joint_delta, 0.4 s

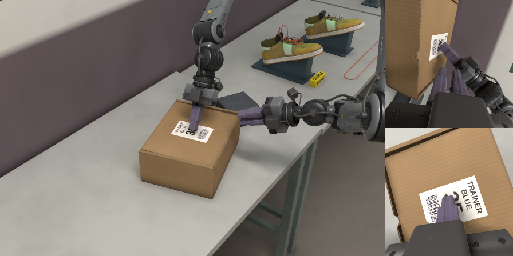R joints 59 14 -108 76 -26 -17 75, 458 65 138, 21 45 -87, 90 -44 -2, 0. L joints 7 42 -96 105 66 -12 119, 313 115 207, 89 -32 -32, 31 -9 95, 13. Torso joints 652. Base. Camera 437 1156 930, 2 -81 -59, -100 -2 0

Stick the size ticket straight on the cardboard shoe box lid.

R501492486486511509503501 L466533485576547520437500 B500500500
